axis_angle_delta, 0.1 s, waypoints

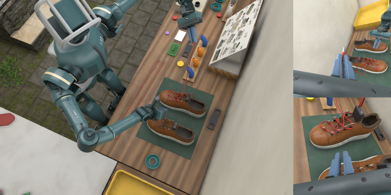R 517 -28 112, 34 60 -72, 93 -12 33, 8. L 540 240 435, 55 -70 -45, -76 -19 -63, 5. Base. Camera 676 -530 1392, -20 38 -90, 90 43 -2

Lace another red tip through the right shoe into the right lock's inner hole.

right position: 0.0 0.0 0.0; rotation: 0.94 0.16 0.31 0.2; gripper: 0.9
left position: -1.2 0.0 -7.9; rotation: 0.44 0.83 -0.35 2.2; gripper: 0.0
base: 0.0 0.0 0.0
